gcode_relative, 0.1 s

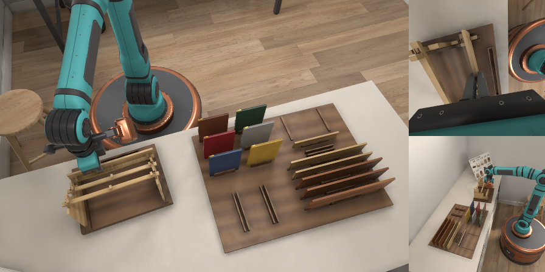R 506 -266 97, 0 0 -100, -99 14 0, 5. Base. Camera 998 -154 930, -45 23 -86, 47 88 -1

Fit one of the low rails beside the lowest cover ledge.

G91 G1 X0.0 Y0.0 Z-1.1 A0.0 B0.0 C0.0 S0.5
